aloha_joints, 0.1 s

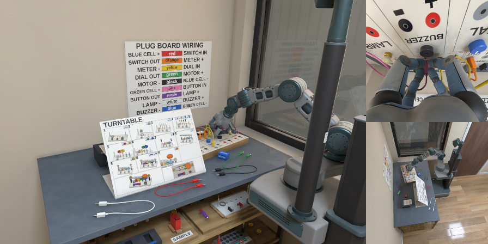R joints 99 -119 45 74 14 26 -34, 645 -30 66, 60 -3 -80, 59 69 42, 14, tips 0 -18 157, 18 0 157, 0 15 156, -20 0 158. Torso joints 562. Base. Camera -468 866 610, 81 -49 -33, -51 -86 2
[1.735, -2.073, 0.791, 1.286, 0.252, 0.450, -0.595, 0.09, 0.000, -0.018, 0.157, 0.018, 0.000, 0.157, 0.000, 0.015, 0.156, -0.020, 0.000, 0.158, 0.562, 0.000, 0.000, 0.000]

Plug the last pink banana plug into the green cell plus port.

[1.732, -2.070, 0.794, 1.284, 0.251, 0.453, -0.596, 0.04, 0.000, -0.021, 0.157, 0.021, 0.000, 0.157, -0.001, 0.014, 0.154, -0.012, 0.000, 0.153, 0.562, 0.000, 0.000, 0.000]
